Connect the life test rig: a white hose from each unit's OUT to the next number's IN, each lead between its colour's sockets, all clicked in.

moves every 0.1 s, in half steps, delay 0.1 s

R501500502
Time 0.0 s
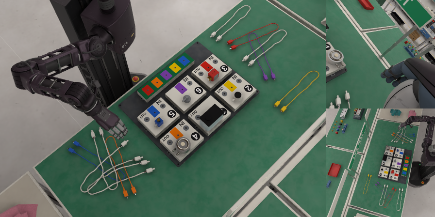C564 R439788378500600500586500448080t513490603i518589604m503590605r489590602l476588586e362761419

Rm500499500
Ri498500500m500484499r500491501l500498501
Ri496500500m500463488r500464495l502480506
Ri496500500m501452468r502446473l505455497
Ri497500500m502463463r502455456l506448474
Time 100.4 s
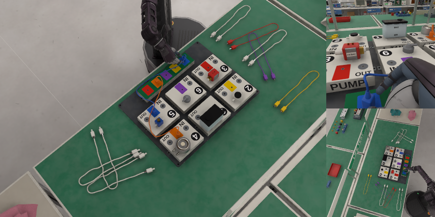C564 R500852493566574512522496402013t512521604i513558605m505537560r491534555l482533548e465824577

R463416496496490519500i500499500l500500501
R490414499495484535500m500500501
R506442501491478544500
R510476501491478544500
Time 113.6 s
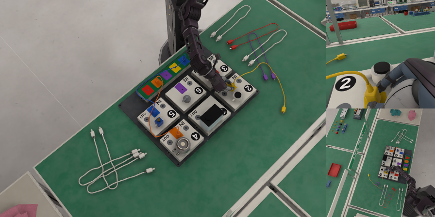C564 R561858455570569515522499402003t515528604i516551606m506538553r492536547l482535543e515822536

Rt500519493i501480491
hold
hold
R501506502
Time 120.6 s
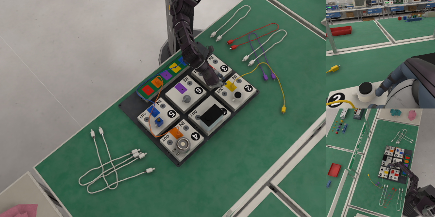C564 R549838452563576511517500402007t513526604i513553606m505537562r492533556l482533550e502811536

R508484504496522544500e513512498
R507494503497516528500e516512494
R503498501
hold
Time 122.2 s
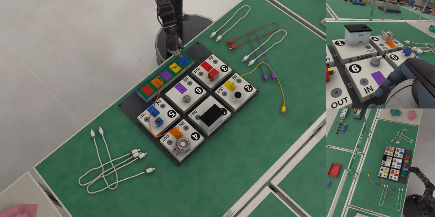C564 R498834495542590489475500403006t513526604i513553606m505537562r492533556l482532550e478813590

B499525474
B500511488
hold
hold
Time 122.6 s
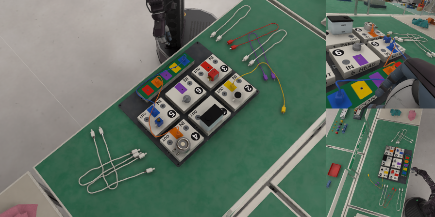C564 R489834506541590486469500405006t513526604i513553606m505537562r492533556l482532550e476813599

hold
hold
hold
hold
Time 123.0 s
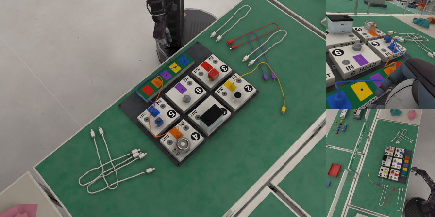C564 R489835505541590487469500405006t513526604i513553606m505537562r492533556l482532550e476813599

hold
R519500471
R536504439
R548526417501498502500
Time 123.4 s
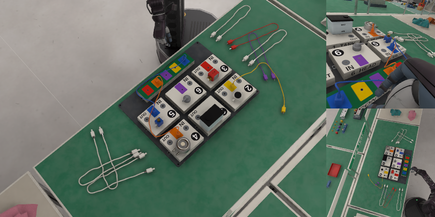C564 R490835503541590487469500405006t513526604i513553606m505537562r492533556l482532550e476813596

R550550413
R544564429
R529560454
R514536478
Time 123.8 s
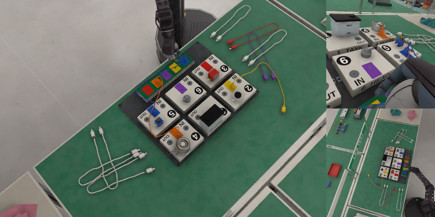C564 R501846485541590488470501405006t513526604i513553606m505537562r492533556l482532550e486815579

hold
hold
hold
hold
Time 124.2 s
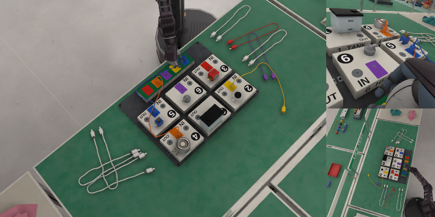C564 R502849483541590488470500405006t513526604i513553606m505537562r492533556l482532550e487815578

R503518501
R504534502
R502536503498500501500
R502526503
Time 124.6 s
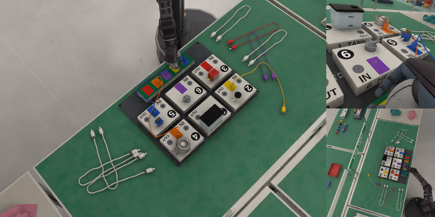C564 R502854483541590487470500405006t513526604i513553606m505537562r492533556l482532550e488816578

R501520502
R501518502
hold
R502506503
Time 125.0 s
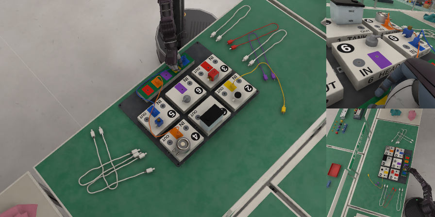C564 R502858483540590487470499405006t513526604i513553606m505537562r492533556l482532550e490818578

R495506503
R489506505
R486504507
R482504510t498500500
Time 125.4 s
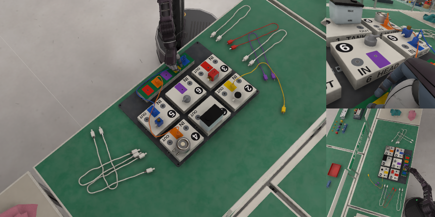C564 R501858483541590487470499405006t514526604i513552605m505537562r492533556l482532550e489818579

R482504510t497500500
R484504508
R484504508t496500500i499502500
R484504508
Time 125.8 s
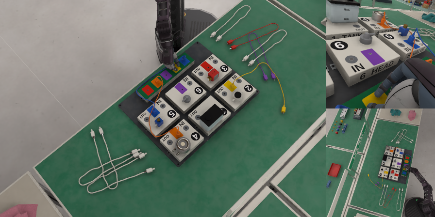C564 R497858484541590487470499405005t514527604i513551605m505537562r492533556l482532550e488817580

R484504508i499503500
R484504508
R484504508t495499500
R484504508t495498501
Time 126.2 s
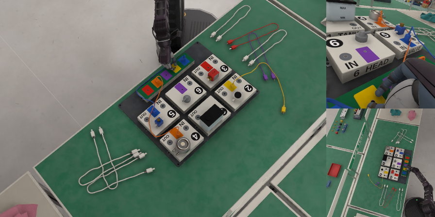C564 R493858485541590487470499405005t514527604i513553605m505537562r492533556l482532550e486816581

R482504510
R482504510t494498501
R482504510
R484504508i500500501
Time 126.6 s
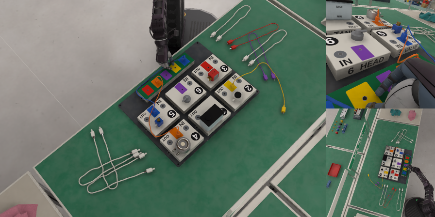C564 R490858486541590487470499405007t515526605i513554605m505537562r492533556l482532550e485816581

R486496507501500502500t492500499i500499500
R492488506t491500498
R498474504
R502466503
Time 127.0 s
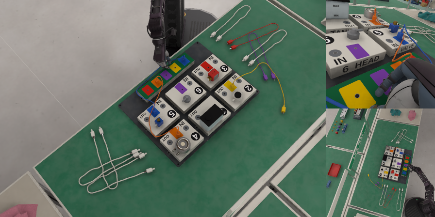C564 R488856487540591487470500405006t508526604i513553605m505537562r492533556l482532550e484815582

R504474502t500499500
Rt502500500
Rt505500500
hold
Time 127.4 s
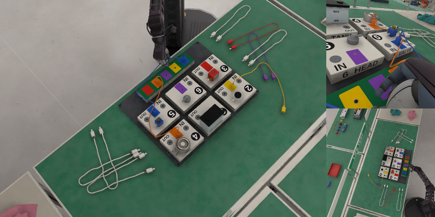C564 R488852487540591487470500405006t509526604i513553605m505537562r492533556l482532550e482813583

hold
Rt502500501
hold
R501494502t501494500i500506500
R501474502
R504448502501498502500t500494500
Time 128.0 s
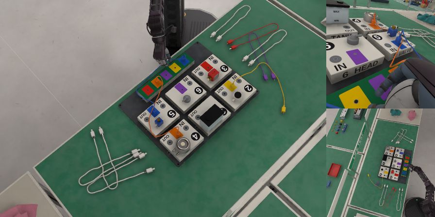C564 R488852487540591487470500405007t513525605i513553605m505537562r492533556l482532550e482813583

R504428502503486512500
R504422499507474524500e479456476
R506440498507470532500e493468471
R509468499505468533500
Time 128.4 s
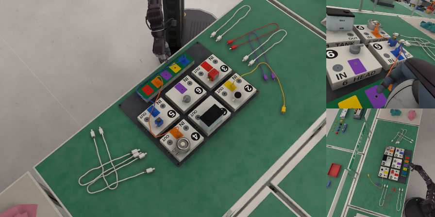C564 R488839487533594493479500402015t513519604i513558605m505537562r492533556l482532550e478806580

R507486500502468532500
R504496502502472528500e498488487
R504498502501482516500
hold
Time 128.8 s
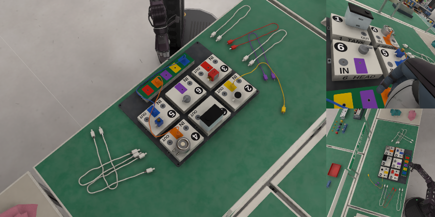C564 R488835487510600500503500400016t512519605i513558605m505537562r492533556l482532550e477802576

hold
hold
B500497503
B501490510
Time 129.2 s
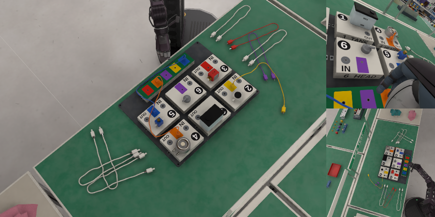C564 R488835487509600501504500400016t512519605i513558605m505537562r492533556l482532550e477802576

B502479522
B503468533
B505458542
B506453548
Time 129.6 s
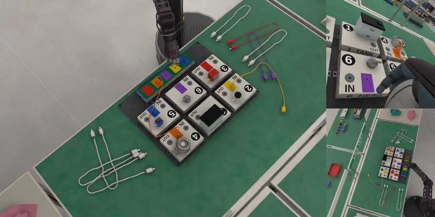C564 R500835475509600501512500401016t512519605i513558605m505537562r492533556l482532550e482802565

B506450552
R503496505498500501500 B507448554
B507449552
B506455547
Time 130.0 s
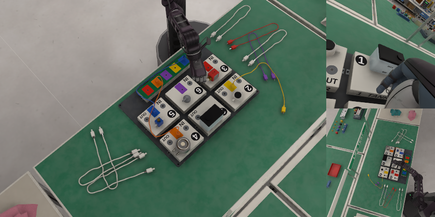C564 R533835448509600502529500404016t512519605i513558605m505537562r492533556l482532550e500802532

B505461541
B503469532
B502479522
B501490511
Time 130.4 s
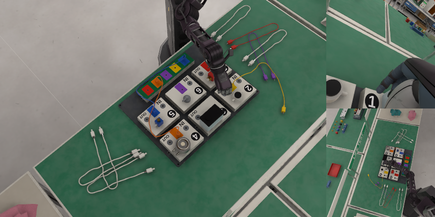C564 R553835436508600503538500408016t512519605i513558605m505537562r492533556l482532550e512802517

hold
hold
hold
hold
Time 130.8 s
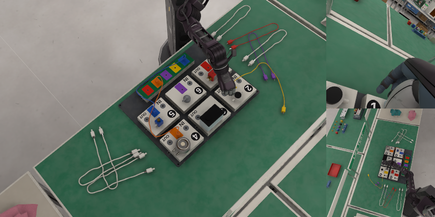C564 R554835437508600503539500408016t512519605i513558605m505537562r492533556l482532550e513802516

hold
hold
hold
hold
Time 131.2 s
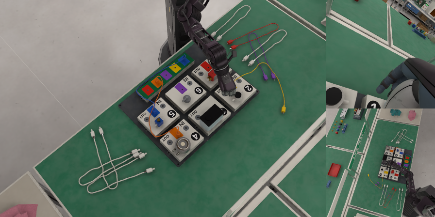C564 R554835436508600503539500408016t512519605i513558605m505537562r492533556l482532550e513802516

hold
hold
R523498502495488511500
R546498500488476522500
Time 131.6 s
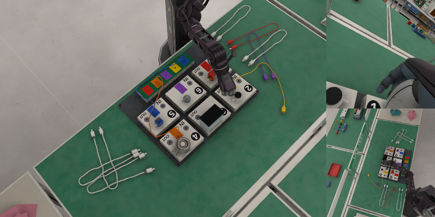C564 R556835436505600502542500409016t512519605i513558605m505537562r492533556l482532550e514802515

R575498497484466530500e541504472
R600498495479462533500e557506466
R619500494475460534500
R626500494472458533500
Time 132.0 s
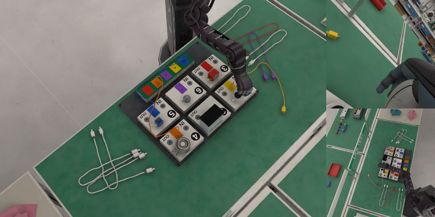C564 R571835435486598489561500421016t512519605i513558605m505537562r492533556l482532550e521802511

R631500494471458529500
R629502495469460526500
R622522495468462524500
R611546497468462521500
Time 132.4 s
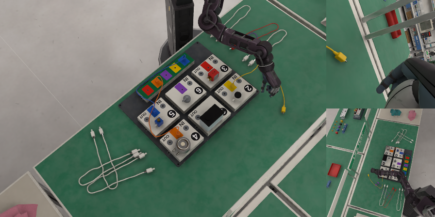C564 R598836432473588461582500443016t512519605i513559605m505537562r492533556l482532550e535799503

R597574497468462517500
R578592498467466512500
R556590501472472509500
R536578503480478506500
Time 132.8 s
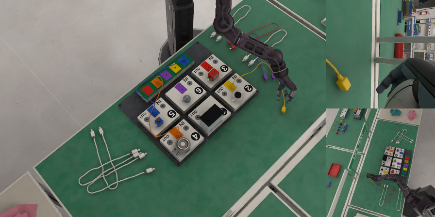C564 R619854430477571433595500468016t513519605i513559605m505537562r492533556l482532550e553805503

R516548506489486502500
hold
R498502504
hold
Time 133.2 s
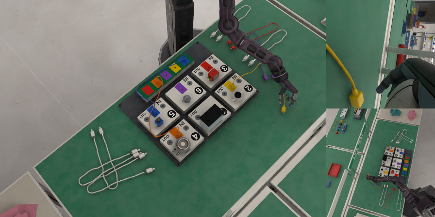C564 R621860431481567428597500474016t513519605i513559605m505537562r492533556l482532550e556808505

R500502500
R497516495502500499500
R495532489504500499500
R494534492
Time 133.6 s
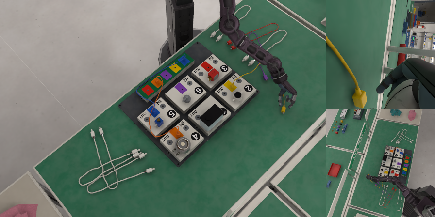C564 R620863429481568430597500474016t513519605i513559605m505537562r492533556l482532550e558808506

R499528498
R499518503
R501506504
hold
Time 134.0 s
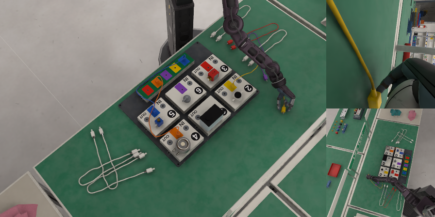C564 R620868428481569430597500474016t513519605i513559605m505537562r492533556l482532550e561809507

hold
R499500503
hold
hold
hold
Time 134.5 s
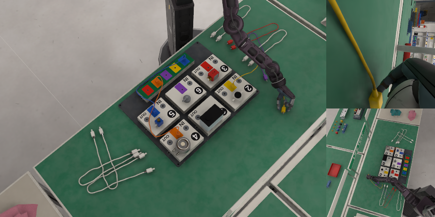C564 R620868429481569430597500474016t513519605i513559605m505537562r492533556l482532550e562810507

hold
R498498504
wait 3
Rt500506500i500496500
R499496503
Rt500506500i500496500
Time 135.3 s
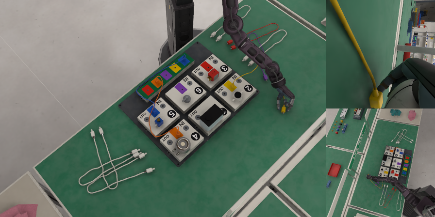C564 R620868429481569430597500474011t513523605i513556605m505537562r492533556l482532550e561810507

R499498503t500505500i500495500
Rt500504500
Rt500504500i500495500
Rt500502499i500497499
Rt501507498i501493498m500500499r500501498l500501498
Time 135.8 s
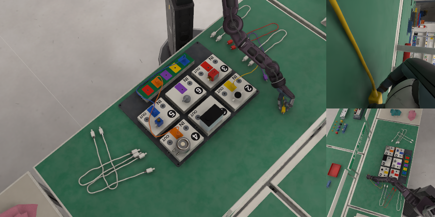C564 R620868429481569430597500474005t512527605i513552606m505537562r492533556l482532550e561810507

Rt501512496i502488496m500500497r500500497l501500498
Rt501513496i502488496
Rt501513496i502488496m500500497r500500498l501500498
Ri502488496m500500497r500500498
Rr500500498l500500498
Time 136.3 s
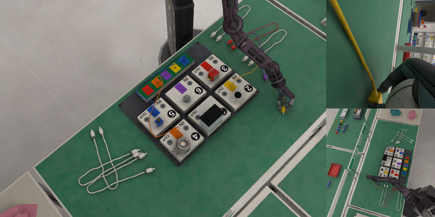C564 R620868429481569430597500474004t512528604i513551605m505537559r492534553l483533548e561810507

Rm500500497r500500498l500500498
hold
R499482503m500500498r500500498l500500498
R499452503m500500498r500500498
R499422503
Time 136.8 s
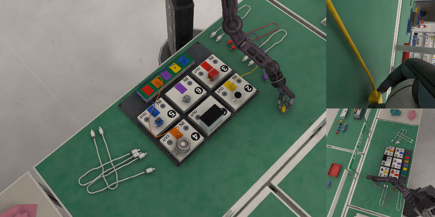C564 R620865429481569430597500474004t512528604i513551605m505537556r492533550l482533545e560809506

R499400503m500500498r500501498l500501499
R499386503
R502384503
R502384503500500500500
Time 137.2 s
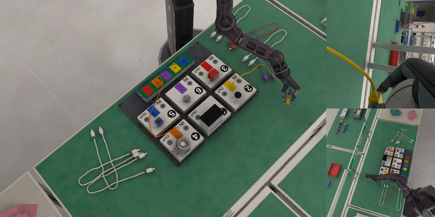C564 R620841429481569430597500474004t512528604i513551605m505537553r492534548l482534544e550796499

R502386503e486462486
R501384502502508492500e496484493
R500382500506520477500t502513496m500501499r500501499l500501499
R500386500506528467500
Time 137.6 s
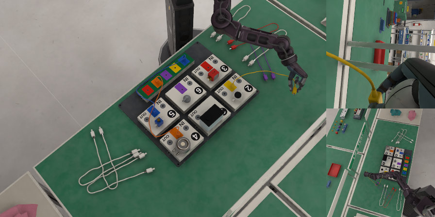C564 R620816429483572433595493468004t512528604i513551605m505537553r492534548l482534544e547791497

R500384500504530463500
R501384502503524472500
R499388503501512487500r499501499
R499398503
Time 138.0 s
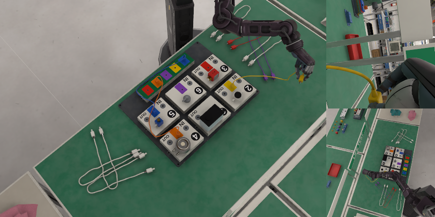C564 R620792429487577438585477453004t513528604i513552605m505538552r492535547l482535543e551789496

R501410502
R502440503
R502470503e507482496
hold
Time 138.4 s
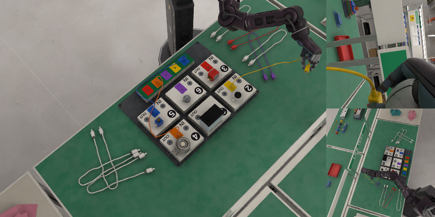C564 R620779429487577438585477453004t513528604i513552605m505538552r491536547l482535543e555784494

hold
hold
hold
hold
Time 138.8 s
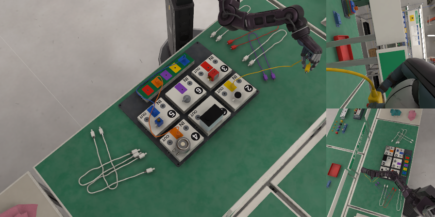C564 R620779429487577438585477453004t513528604i513552605m505538552r491536547l482535543e555783494

R501500502
hold
hold
hold
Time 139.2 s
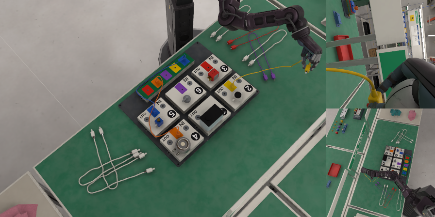C564 R620779429487577438585477453004t513528604i513552605m505538552r491536547l482535543e555783494

hold
B501507494
B503519484
B505533473
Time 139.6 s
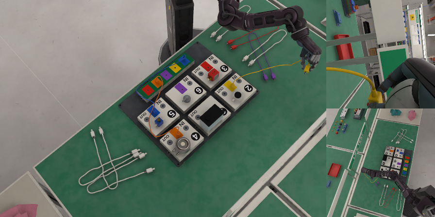C564 R617780429485577438584477451004t513528604i513552605m505538552r491536547l482535543e553783497

R498492516 B506544463
B508553456
B510559450
B511561448
